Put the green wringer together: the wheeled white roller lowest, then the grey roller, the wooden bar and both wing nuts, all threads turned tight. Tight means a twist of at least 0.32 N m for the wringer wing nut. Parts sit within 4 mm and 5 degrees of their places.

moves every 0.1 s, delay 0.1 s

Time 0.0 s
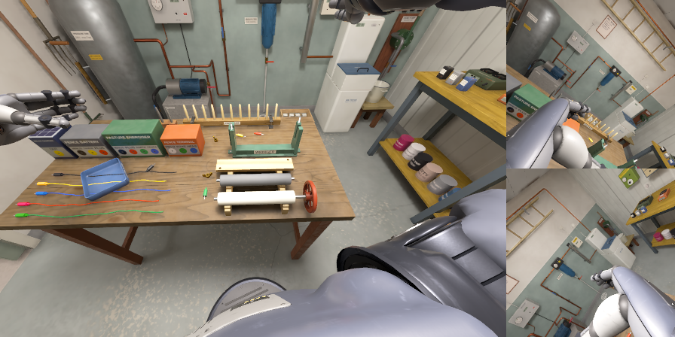C550 R526504351445514582583511554096t515488623i521606624m504606625r487607622l472604602e606498278 L407546324589520540542497409096t515512623i521394624m504394625r487393622l472396602e374593225

hold
R500498500 L500498500
R500492500e500492500 L500492500e500492500
R500483500e500483500 L500484500e500483500
R500476499e500478499 L500476499e500477500
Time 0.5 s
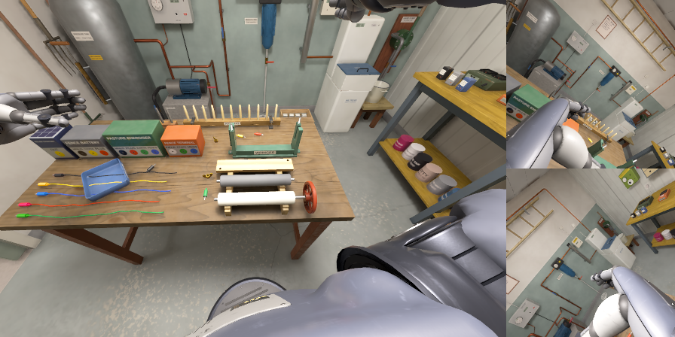C550 R526503351445514582583511554096t515488623i521606624m504606625r487607622l472604602e606498278 L407545324589520540542497409096t515512623i521394624m504394625r487393622l472396602e374593225

R500474499e500478499 L500474499e499476502
R500475499e500478499 L500475500e499477502
R500479500e500479500 L500479501e500479500
R500480501e500479500 L500480500e500480499
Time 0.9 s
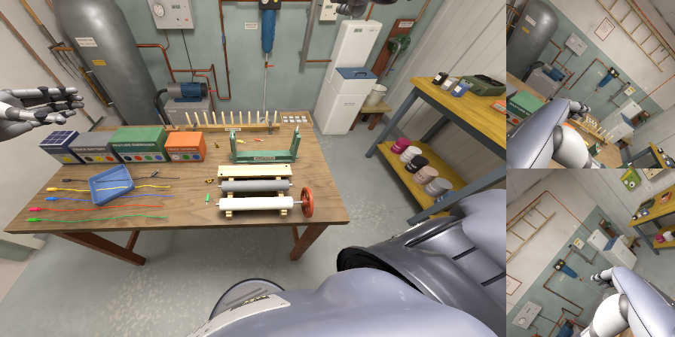C550 R525502350445513582583510554096t515488623i521606624m504606625r487607622l472604602e606498278 L407544324589520540542497409096t515512623i521394624m504394625r487393622l472396602e373592226

R500481501e500480500 L500480500e500480499
R500480500e500480500 L500480500e500480500
R500481499e500480500 L500481500e501481500
R500484499e501481501 L500485500e502483498
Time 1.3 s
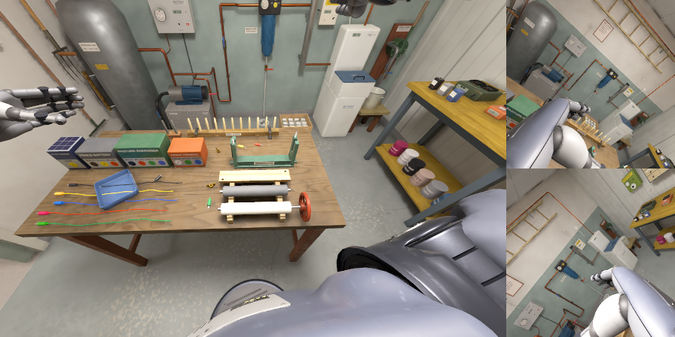C550 R525502351445514582583511554096t515488623i521606624m504606625r487607622l472604602e606498278 L407544324589520540542497409096t515512623i521394624m504394625r487393622l472396602e373592226

R501492500e501487502 L500492500e502489497
hold
R500500500
L500499500
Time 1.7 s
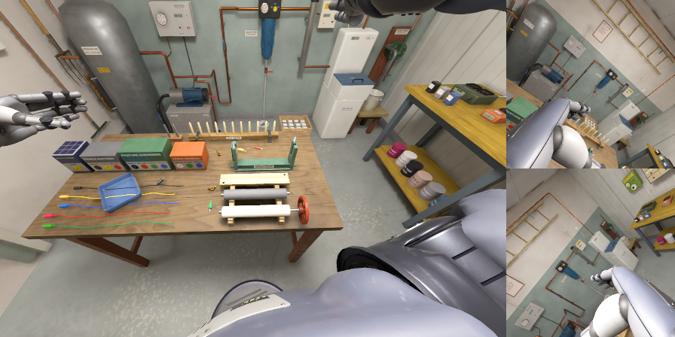C550 R526504351445514582583511554096t515488623i521606624m504606625r487607622l472604602e606498278 L407546324589520540542497409096t515512623i521394624m504394625r487393622l472396602e374594225

hold
hold
B494500495
B481500483
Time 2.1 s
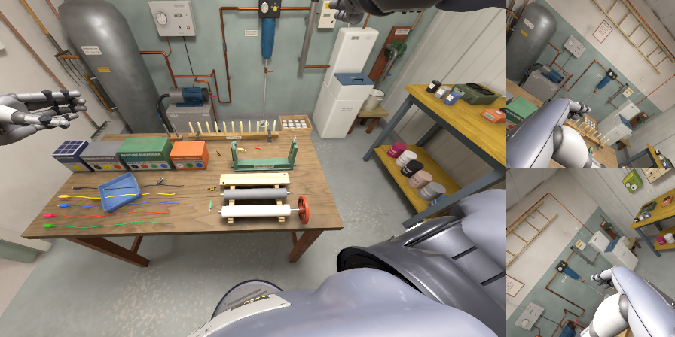C550 R526504350445514582583511554096t515488623i521606624m504606625r487607622l472604602e606498278 L407546324589520540542497409096t515512623i521394624m504394625r487393622l472396602e374593225

B467501472
L505496494 B463501468
R506497491 B471501475
L501499498 B486500488
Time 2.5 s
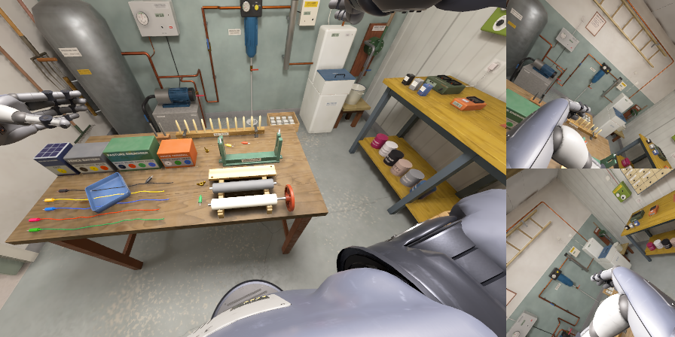C550 R526503350445513582583511554096t515488623i521606624m504606625r487607622l472604602e605498280 L407545324589520540542498409096t515512623i521394624m504394625r487393622l472396602e372594227

R494503509
hold
hold
L502498497
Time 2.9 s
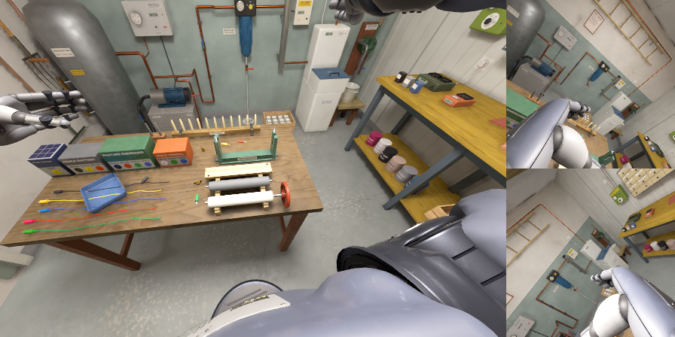C551 R526504351445514582584511554096t515488623i521606624m504606625r487607622l472604602e608498276 L408547324589520540542496409096t515512623i521394624m504394625r487393622l472396602e375593223

hold
hold
hold
hold
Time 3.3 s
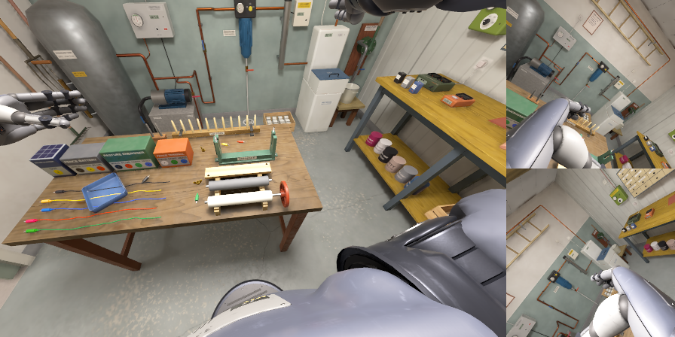C550 R526503351445513582583511554096t515488623i521606624m504606625r487607622l472604602e605498279 L407545324589520540542497409096t515512623i521394624m504394625r487393622l472396602e373594226

hold
hold
R503500498500500501500
R503504501498499503500
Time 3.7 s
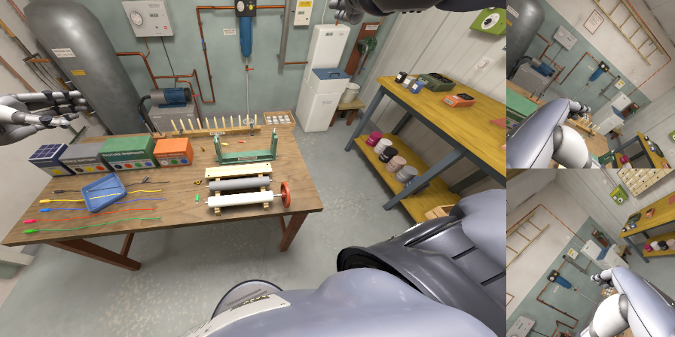C550 R526504351445513582583511554096t515488623i521606624m504606625r487607622l472604602e606498278 L407546324589520540542497409096t515512623i521394624m504394625r487393622l472396602e374594225

R502510506495498507500
R502516510493498511500e508511504
R504522512490497514500e511516505
R505526512488496518500e514521506
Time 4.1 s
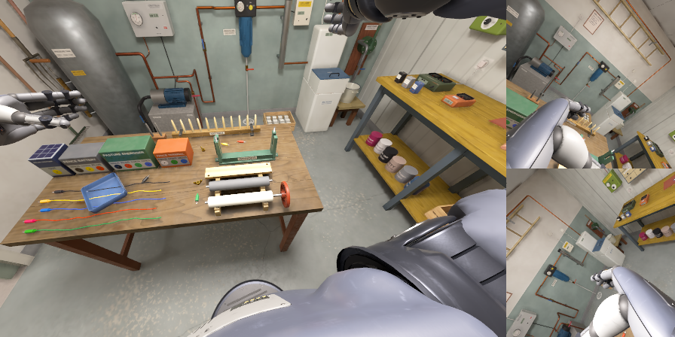C550 R527510354440513579579529555096t515488623i521606624m504606625r487607622l472604602e610503280 L407546324589520540542497409096t515512623i521394624m504394625r487393622l472396602e374593225

R505531512486496522500e516526508
R504535513484496526500e517531508
R502540513481496530500e518538508
R500543512479497534500e517542507
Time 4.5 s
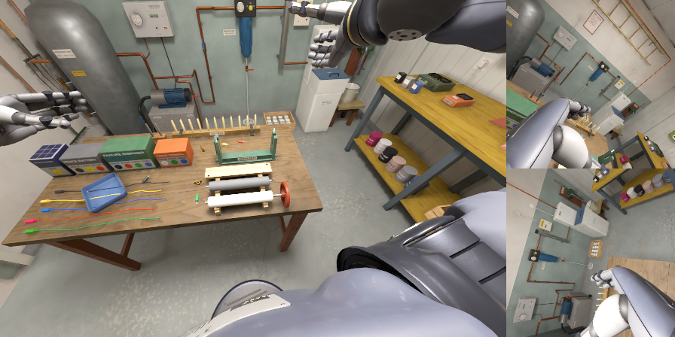C550 R528523359433507574561562550096t515488623i521606624m504606625r487607622l472604602e615513283 L407546324589520540542497409096t515512623i521394624m504394625r487393622l472396602e374594225

R498544509477498537500e516545506
R496545506475499539500e516550505
R494546504474500542500e512554504
R493547502472501544500e511558499
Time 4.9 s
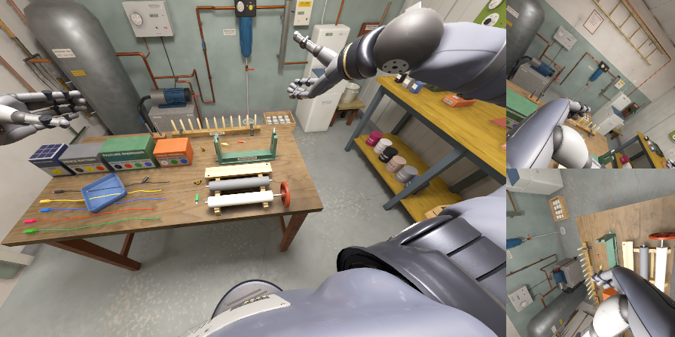C550 R526544362432491573505598517096t515488623i521606624m504606625r487607622l472604602e623538286 L407546324589520540542497409096t515512623i521394624m504394625r487393622l472396602e374593225

R492548500470503545500e507561498
R490550498468504545500e503563494
R490553496466506544500e499562490
R489554493464507543500e495562486
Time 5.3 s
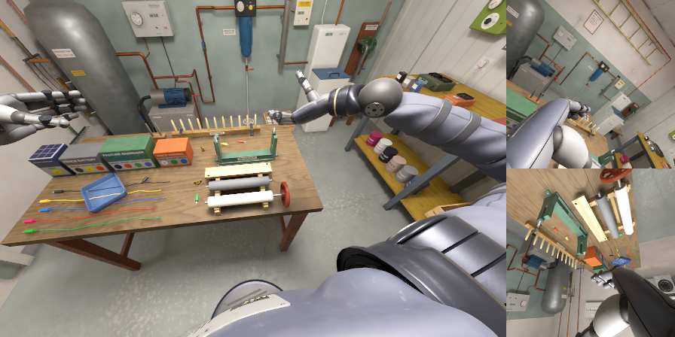C550 R523562362444484582448583480096t515488623i521606624m504606625r487607622l472604602e625557284 L407546324589520540542497409096t515512623i521394624m504394625r487393622l472396602e374593225

R487556488463508542500e491561481
R485557483463508541500e488559476
R483555479464508539500e484555473
R481550476464508538500e482550470
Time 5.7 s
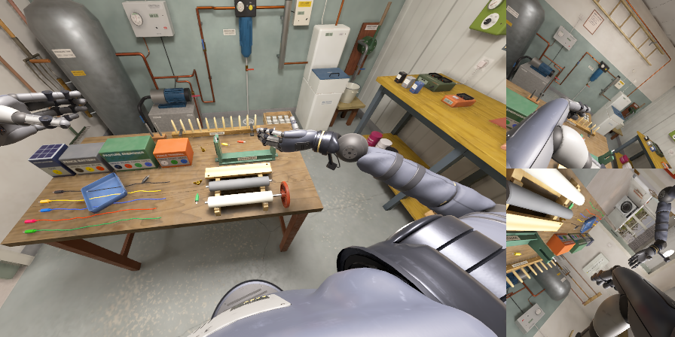C550 R517590356461506592408508461096t515488623i521606624m504606625r487607622l472604602e620590273 L407546324589520540542497409096t515512623i521394624m504394625r487393622l472396602e374593225

R480544474465508537500e479545468
R479539472467507535500e478540467
R479533472469507533500e477535467
R480528473471507531500e476530467
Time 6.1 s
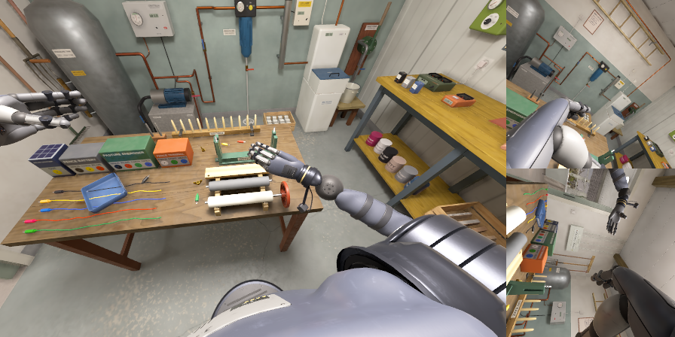C550 R508608345462531587418445484096t515488623i521606624m504606625r487607622l472604602e610608259 L407546324589520540542497409096t515512623i521394624m504394625r487393622l472396602e374594225

R481523474474507529500e476526468
R482518476476507527500e477521470
R484514479479506524500e478517473
R486510481482505521500
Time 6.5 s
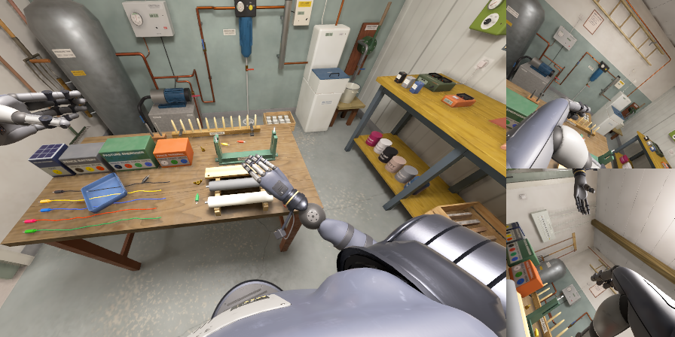C550 R500617334455543578448416516096t515488623i521606624m504606625r487607622l472604602e600618246 L407546324589520540542497409096t515512623i521394624m504394625r487393622l472396602e374594225

R489508484485504517500
R491506487488504514500
R493504491491503511500
R495503494494502507500
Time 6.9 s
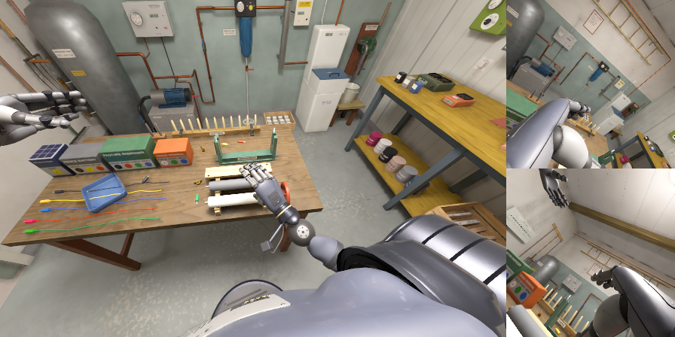C550 R496620328449547572469412535096t515488623i521606624m504606625r487607622l472604602e593621239 L407546324589520540542497409096t515512623i521394624m504394625r487393622l472396602e374594225

R498501497497501503500
hold
hold
R500502500499501500500t500502501i500498501m500498500r500498500l500498501
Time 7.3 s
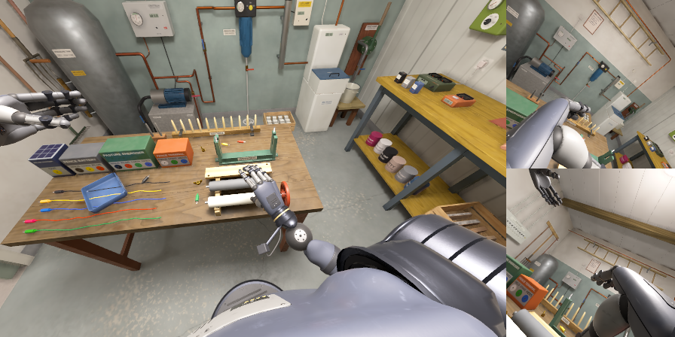C550 R495620327448547571472412538096t515488623i521606624m504606625r487607622l472604602e592621237 L407546324589520540542497409096t515512623i521394624m504394625r487393622l472396602e374594225

R500504500498503499500t500510501i500490501m500489500r500489500l500492504
R499507500495507498500t500511501i500489501m500488500r500488500l500492504
R498509500493510497500t500513500i500488500m500488500r500489500
R498512500491512496500t500512500i500489500m500488500r500488500l501494503
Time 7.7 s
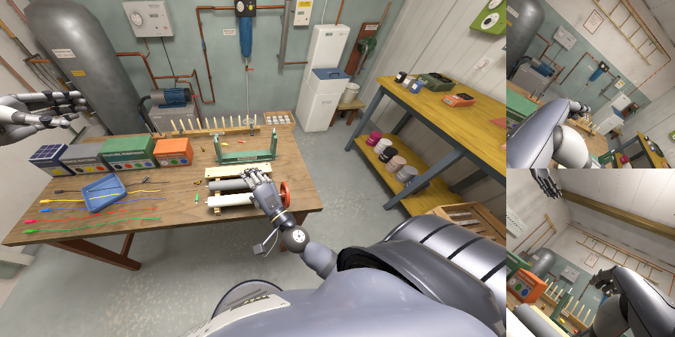C550 R495623327456553572474415546079t515500624i521593626m504594625r488594622l472596606e585624232 L407546324589520540542497409096t515512623i521394624m504394625r487393622l472396602e374594225

R498515500489514496500t500506500i500497500m500498500r500494500l501494503
R499516500489515496500t501521499i500489500m500493499r500494500l500492502
R498516500489514495500t500504500i500499500m500499500l500495501e475509496
R497515500489514495500t501517499i500491500m500493500l500498500e477509503
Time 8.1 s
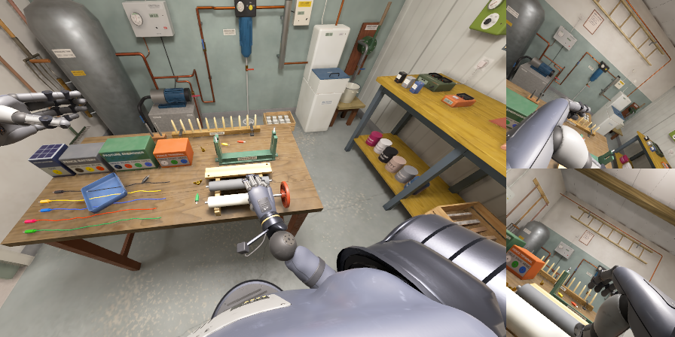C550 R495631327475567570481426564053t516517624i521583626m504586625r488586622l473585610e576627229 L407546324589520540542497409096t515512623i521394624m504394625r487393622l472396602e374594225

R498514501489514496500t499493500i500501499m500499500l499503499e478509508
R498512501491512496500i500501500m500499500l499502499e483508510
R499510500493509497500e488506512
R500507500495506498500e493504511
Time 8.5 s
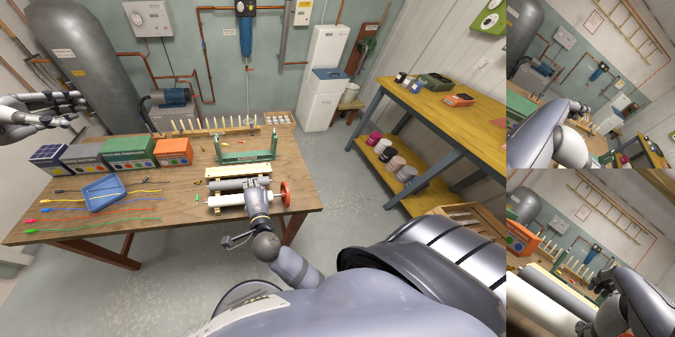C550 R495636327490577563489436576058t515511624i521584626m504584625r488585622l473583611e569630233 L407546324589520540542497409096t515512623i521394624m504394625r487393622l472396602e374594225

R500504501497504499500l499504499e497503509
hold
hold
hold
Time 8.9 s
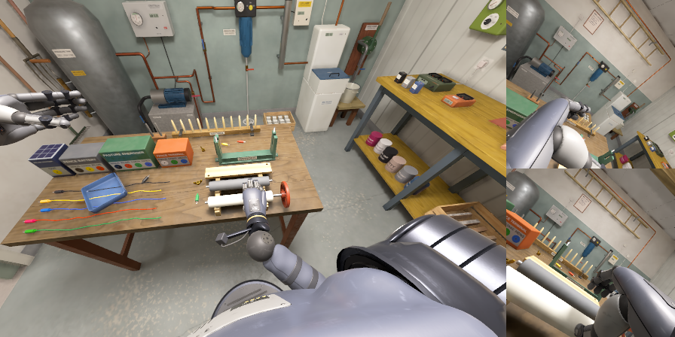C550 R495638327493579561492438578059t515510624i521584626m504584625r488585622l473585610e568631236 L407546324589520540542497409096t515512623i521394624m504394625r487393622l472396602e374594225

R501507502t501503500m500499500r500497500l500499499e506500509
R501515505t501512500i500495500m500497500l500499499e511500518
R500521509t501504500i500499500m500499500l500500499e508501516
R500524511t501511499i500493500m500496500l499502498e503501510
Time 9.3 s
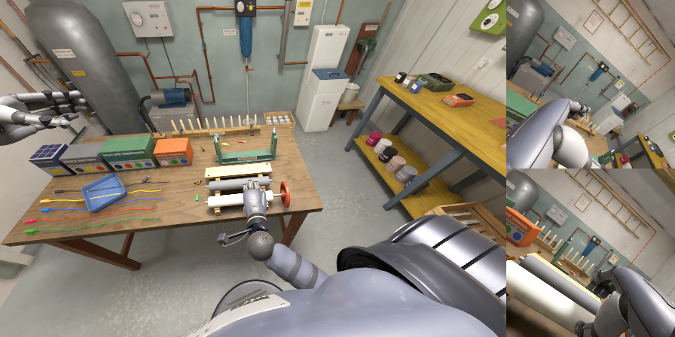C550 R495642329493579562492438578051t515516624i521582626m504583625r488582622l474581611e570631240 L407546324589520540542497409096t515512623i521394624m504394625r487393622l472396602e374594225

R500523510t500495500i500500499m500499500
R500518508i500501500l499502498
R500514506t499492501i500503500
R499509504t499496500
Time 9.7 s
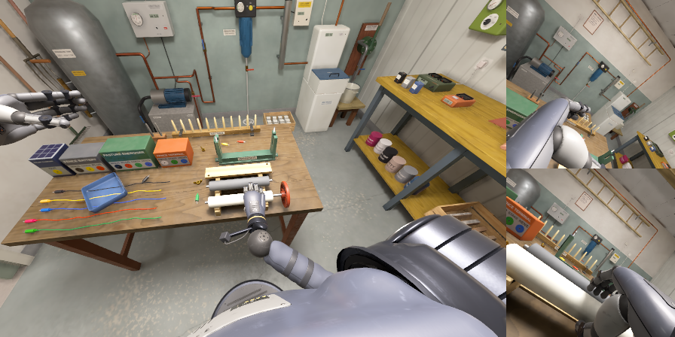C550 R495651333493579561492438578054t515513624i521581626m504581625r488582622l472584609e571632243 L407546324589520540542497409096t515512623i521394624m504394625r487393622l472396602e374593225

Rt500499500
R500500500
Rt500505500i500496500m500496500r500496500l500496500
Rt500505500i500495500m500495500r500495500l500495500
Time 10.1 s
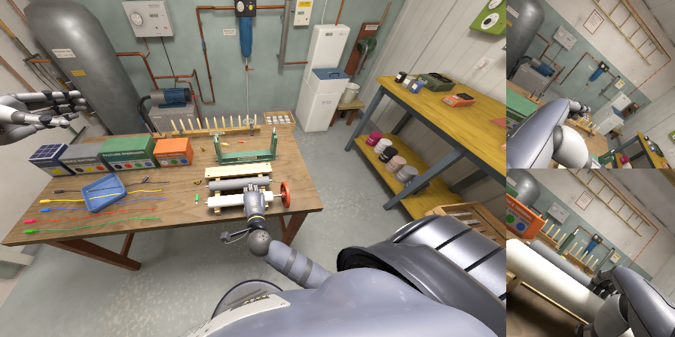C550 R495652333493579561492438578053t515512624i521581626m504581625r488581622l472583609e570632243 L407546324589520540542497409096t515512623i521394624m504394625r487393622l472396602e374593225

Rt500505500i500495500m500495500r500495500l500495500
Rt500504500i500495500m500495500r500495500l500495500
Rt500504500i500495500m500495500r500495500l500495500
Rt500500499i500494500m500495500r500495500l500495500
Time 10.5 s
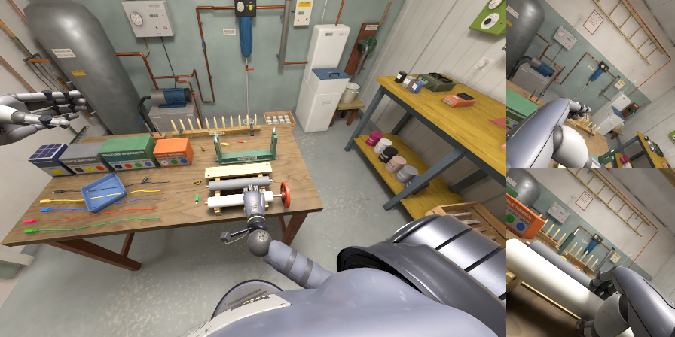C550 R495652333493579561492438578043t515517625i521575626m504574625r488575622l472576609e570632243 L407546324589520540542497409096t515512623i521394624m504394625r487393622l472396602e374593225

Rt500499500i500494500m500495500r500495500l500495500
Rt500501500i500499500m499500500r500494500l500495500
Rt501518497i500493498m500497499r500498499
Rt503535490i499485495m500493497r500496499
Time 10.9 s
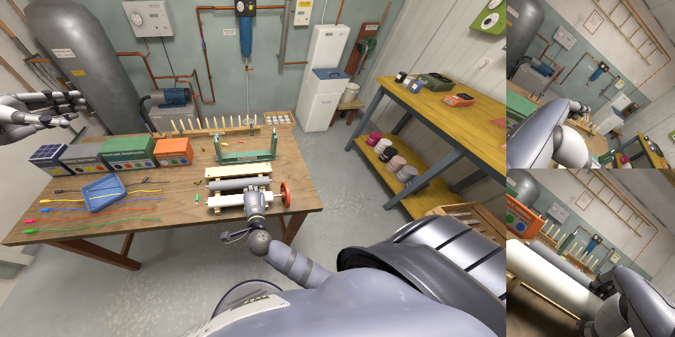C550 R495652333493579562492438578040t515516624i521571626m504571625r488571622l472570609e570632243 L407546324589520540542497409096t515512623i521394624m504394625r487393622l472396602e374593225

Rt505545483i499478493m501488496r500493498l501497500
Ri499478493r500493498
Rt505544482i500476492m500487496
hold
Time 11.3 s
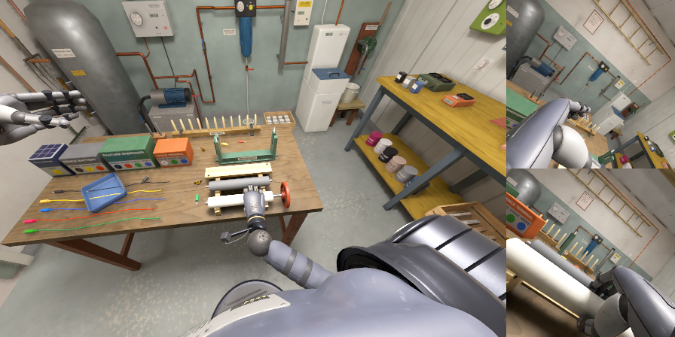C550 R495652333494579561491438578035t515520624i521570625m504570625r487571622l472570609e570632243 L407546324589520540542497409096t515512623i521394624m504394625r487393622l472396602e374593225

hold
Rl500497500
hold
hold
R500498499
Rt504544482r501494499l500496499
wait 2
R500493499
R500487499
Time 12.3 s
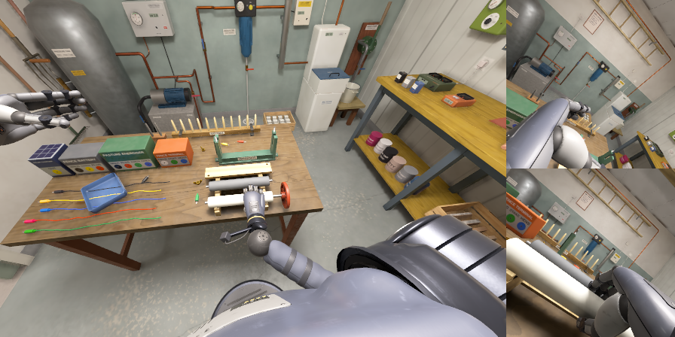C550 R495652333494579561491438578035t516520624i522569625m503570625r488571622l472569609e570632243 L407546324589520540542497409096t515512623i521394624m504394625r487393622l472396602e374593225

R501478501
R501471504
R502466512
R503468522e497502522
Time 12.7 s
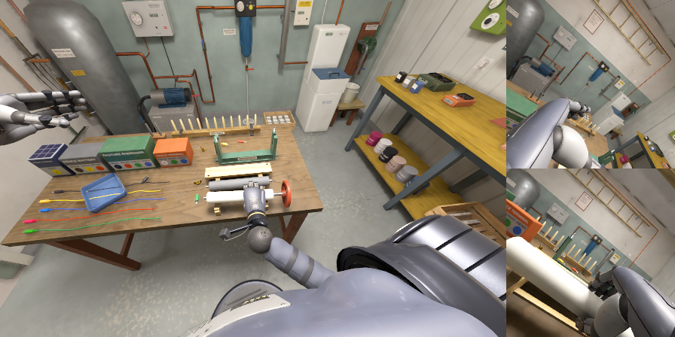C550 R495645334493579561491438578035t517519624i522569625m503569625r488570621l472567609e570632244 L407546324589520540542497409096t515512623i521394624m504394625r487393622l472396602e374593225

R504472534501500500500t501545482r500495499l501498500e497501532
R505475542502500500500e496500536
R505476545502500501500e496499538
R505476545502500501500e496497539
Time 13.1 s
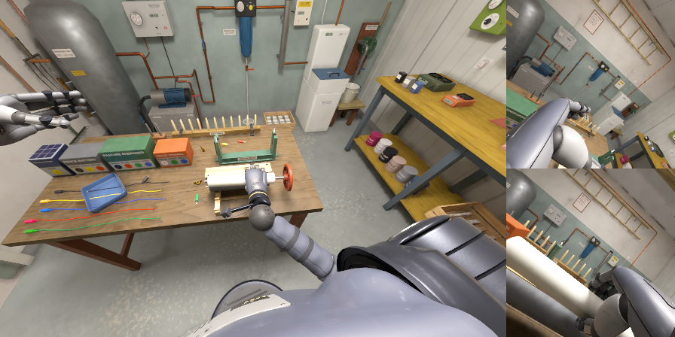C550 R497633350493578562491437577035t517519624i522569625m503569625r488569621l473567609e568632260 L407546324589520540542497409096t515512623i521394624m504394625r487393622l472396602e374594224

R506475545502500501500e496494539
R506475544502500500500e496492538
R506475544502500500500e496490538
R505476545502500501500e495489537
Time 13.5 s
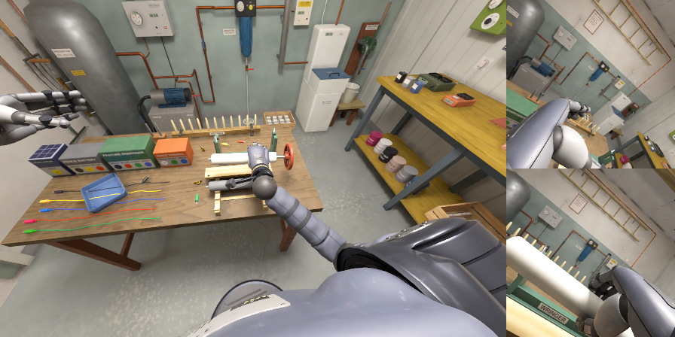C550 R499623370493576564491435576035t517519624i522569625m503569625r487569622l473567609e566629277 L407546324589520540542497409096t515512623i521394624m504394625r487393622l472396602e374593224

R504479543502500501500t500545482m501489497r501494499e494488534
R502483541502500500500e493487531
R500488538e492487528
R499492535
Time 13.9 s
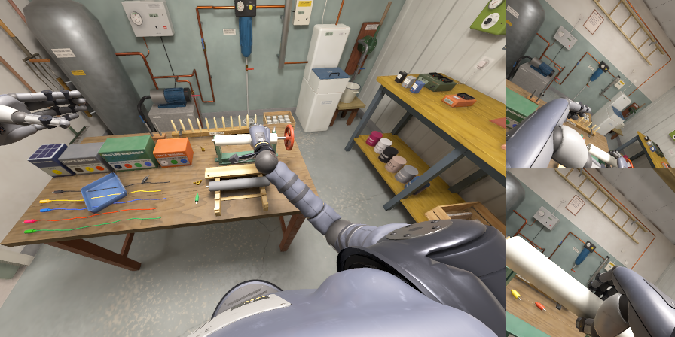C551 R500617389493575566492434574035t516519624i522569625m504569625r488570622l473567609e563624290 L407546324589520540542497409096t515512623i521394624m504394625r487393622l472396602e374593224

R498495530
R497497524
R497498516
R498498508
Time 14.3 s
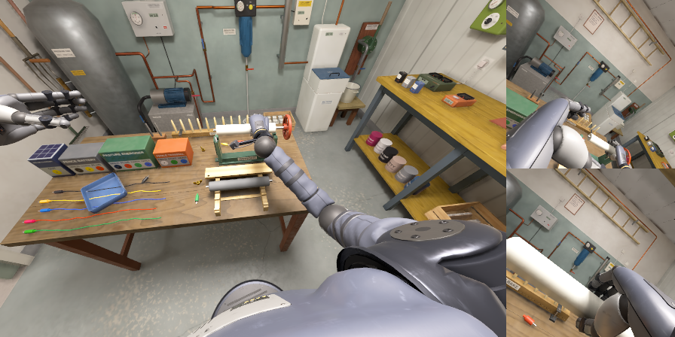C551 R500616401493575566492434574035t516519624i522569625m504569625r488570622l473567609e560621296 L407546324589520540542497409096t515512623i521394624m504394625r487393622l472396602e374593224

R500496502
hold
hold
R500497498
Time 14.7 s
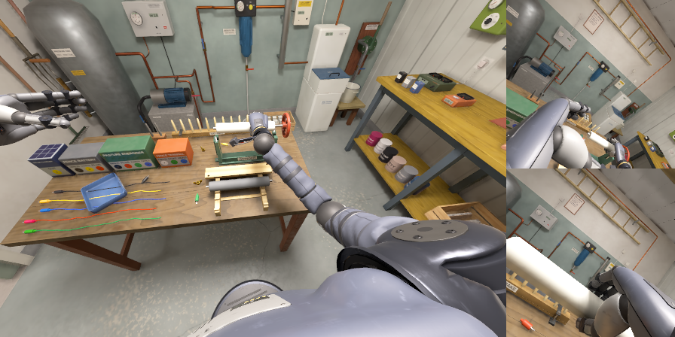C551 R500616404493575566492433574035t516519624i522569625m504569625r488570622l473567609e558620298 L407546324589520540542497409096t515512623i521394624m504394625r487393622l472396602e374593224

hold
R500499498
R500500498
R500504499500499500500t499545482i498478493m501489496
R500507499500499499500
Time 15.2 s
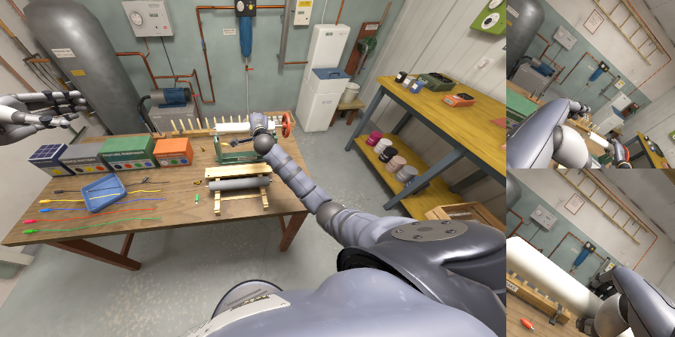C551 R499617405493574566492433574035t516519624i522569625m504569625r488570622l473567609e558620297 L407546324589520540542497409096t515512623i521394624m504394625r487393622l472396602e374593224

R500510499500499499500
R500510499501499499500
R500509499
R500509498
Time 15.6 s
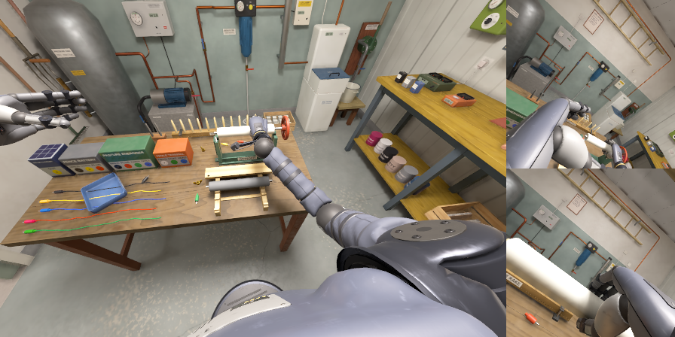C551 R499623405493574567489433573035t515519624i520569625m505569625r488570622l472568609e558621296 L407546324589520540542497409096t515512623i521394624m504394625r487393622l472396602e374593224

R500509498500500500500
R500510498e501501499
R500510499
R500511499
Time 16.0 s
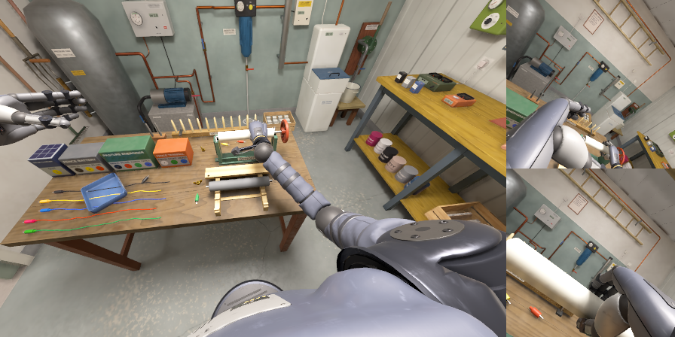C551 R499627405493574567489433574035t515519624i520569625m505569625r488570622l472568609e558622295 L407546324589520540542497409096t515512623i521394624m504394625r487393622l472396602e374593224

R501514498
R500516497
R500518498
R500518498
